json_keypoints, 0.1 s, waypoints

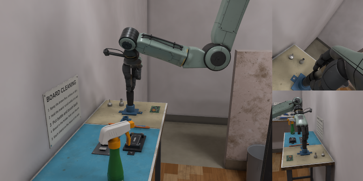R 531 69 130, 2 2 -100, 32 -95 -1, 28, tips 19 32 149, 31 78 150, 8 79 150, -14 51 68. Camera -5 1041 457, 44 -85 -30, -89 -46 -2
{"arm": {"points": [529.4, 67.2, 250.3, 523.9, 91.9, 130.6, 539.0, 46.6, 130.1], "thumb": [19.2, 31.8, 148.5], "index": [30.7, 78.3, 149.6], "middle": [7.9, 79.0, 149.9], "ring": [-13.5, 50.8, 67.6]}}

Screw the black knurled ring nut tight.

{"arm": {"points": [531.0, 67.7, 249.5, 523.5, 92.9, 129.8, 540.7, 46.0, 129.2], "thumb": [19.3, 30.8, 148.5], "index": [30.7, 79.3, 149.6], "middle": [7.9, 80.1, 150.0], "ring": [-13.5, 51.8, 67.6]}}
